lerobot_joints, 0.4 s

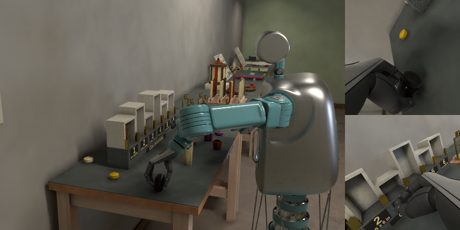R joints 46 30 -59 127 -20 -88 140, 560 -103 142, 76 51 -39, 56 -83 2, 0, tips 15 43 124, 21 53 125, 4 50 125. L joints 104 49 -118 122 40 -87 92, 485 281 23, -8 31 -95, -97 -24 0, 30, tips 15 -23 124, 22 -68 125, 5 -69 125. Torso joints 238. Base. Camera 39 1468 612, 31 -92 -25, -95 -32 1
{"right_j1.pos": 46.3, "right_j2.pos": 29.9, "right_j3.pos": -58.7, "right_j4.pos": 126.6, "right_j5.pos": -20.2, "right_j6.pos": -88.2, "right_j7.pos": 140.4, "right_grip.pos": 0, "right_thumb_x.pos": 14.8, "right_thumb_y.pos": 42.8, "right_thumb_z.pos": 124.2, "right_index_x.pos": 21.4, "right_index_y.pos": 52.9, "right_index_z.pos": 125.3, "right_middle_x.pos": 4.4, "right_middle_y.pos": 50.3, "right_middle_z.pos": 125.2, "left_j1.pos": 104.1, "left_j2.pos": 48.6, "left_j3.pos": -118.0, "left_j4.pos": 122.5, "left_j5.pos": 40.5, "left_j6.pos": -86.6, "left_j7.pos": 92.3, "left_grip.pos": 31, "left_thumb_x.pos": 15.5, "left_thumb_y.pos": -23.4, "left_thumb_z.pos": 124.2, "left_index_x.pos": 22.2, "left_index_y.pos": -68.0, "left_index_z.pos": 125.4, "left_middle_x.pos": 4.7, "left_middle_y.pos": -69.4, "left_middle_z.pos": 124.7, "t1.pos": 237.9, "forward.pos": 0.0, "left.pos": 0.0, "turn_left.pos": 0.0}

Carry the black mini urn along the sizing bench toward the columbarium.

{"right_j1.pos": 46.1, "right_j2.pos": 29.9, "right_j3.pos": -58.8, "right_j4.pos": 126.5, "right_j5.pos": -20.3, "right_j6.pos": -88.0, "right_j7.pos": 140.5, "right_grip.pos": 0, "right_thumb_x.pos": 15.7, "right_thumb_y.pos": 46.5, "right_thumb_z.pos": 123.0, "right_index_x.pos": 20.9, "right_index_y.pos": 50.2, "right_index_z.pos": 124.3, "right_middle_x.pos": 4.4, "right_middle_y.pos": 49.4, "right_middle_z.pos": 124.1, "left_j1.pos": 107.2, "left_j2.pos": 49.9, "left_j3.pos": -115.9, "left_j4.pos": 124.2, "left_j5.pos": 44.1, "left_j6.pos": -88.4, "left_j7.pos": 89.9, "left_grip.pos": 16, "left_thumb_x.pos": 18.3, "left_thumb_y.pos": -53.7, "left_thumb_z.pos": 113.4, "left_index_x.pos": 20.3, "left_index_y.pos": -47.7, "left_index_z.pos": 118.5, "left_middle_x.pos": 4.9, "left_middle_y.pos": -58.1, "left_middle_z.pos": 121.1, "t1.pos": 239.1, "forward.pos": 0.0, "left.pos": 0.0, "turn_left.pos": 0.0}
